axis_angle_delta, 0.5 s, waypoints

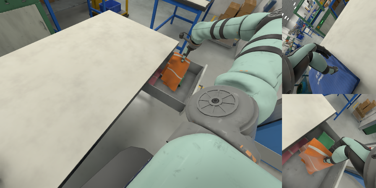R 357 -682 852, -5 34 -94, 27 -90 -35, 4, tips 7 26 105, 16 40 105, 4 44 106. L 431 238 1003, 0 0 -100, -100 0 0, 40, tips 13 -13 104, 18 -65 105, 3 -66 105. Base. Head -43 49. Camera 141 -55 1306, 34 -45 -83, -67 -73 12

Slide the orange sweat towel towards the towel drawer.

right position: -1.2 3.2 3.4; rotation: 0.32 0.34 0.89 4.1; gripper: 0.0; thumb: 0.8 2.7 -0.9; index: 0.0 -1.2 -0.5; middle: 0.0 -0.9 -0.5
left position: 0.0 0.0 0.0; rotation: -0.97 -0.20 -0.17 0.1; gripper: 4.0; thumb: 0.0 0.0 0.0; index: 0.0 -0.1 0.1; middle: 0.0 0.0 0.0
base: 0.0 0.0 0.0
head: 0.1 0.0
